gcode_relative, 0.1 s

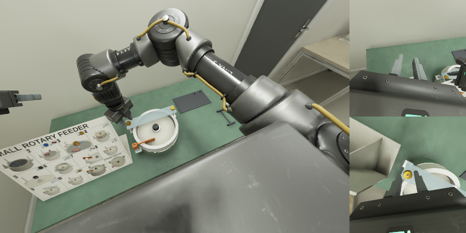R 487 68 984, 0 0 -100, 65 -76 0, 32. L 590 329 1168, 67 -28 -68, -39 -92 0, 27. Base. Camera 116 -28 1478, 51 -22 -83, -40 -92 0

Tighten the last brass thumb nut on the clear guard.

T1 G91 G1 X2.3 Y-7.6 Z16.9 A0.4 B-1.0 C-1.0 S32.5
